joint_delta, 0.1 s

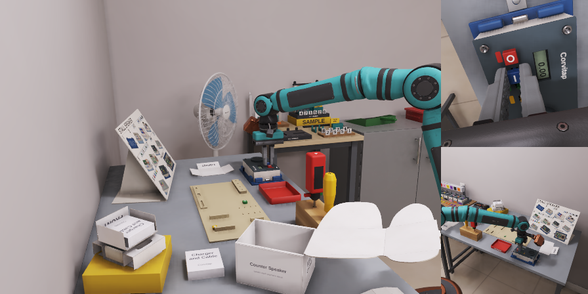R joints 56 13 91 0 76 38, 467 -602 72, 0 0 -100, 100 -7 0, 13. Camera 998 720 515, -24 -94 -26, -96 26 -4

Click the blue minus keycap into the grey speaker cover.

R500501505500494500487
